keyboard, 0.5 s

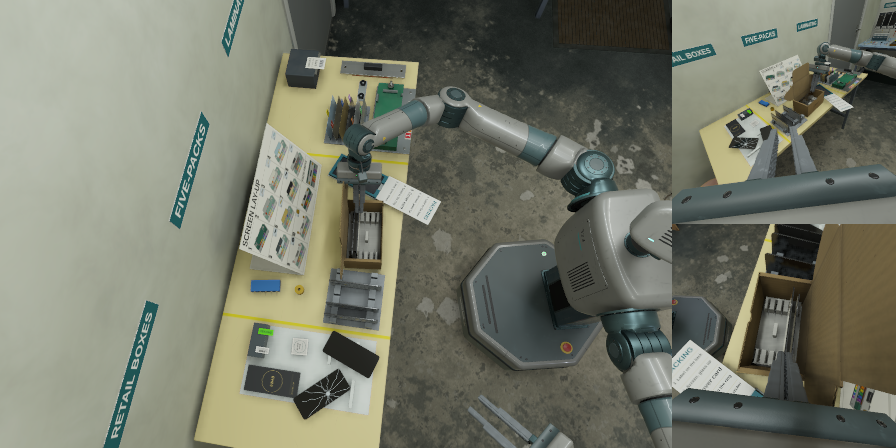R -21 1262 505, -3 91 -41, -100 -1 7, 2. L 227 993 -61, -60 50 62, 72 0 69, 22. Base. Camera 1360, -7 94 34, 100 7 0

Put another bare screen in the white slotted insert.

R> d1 f7 s1 x2
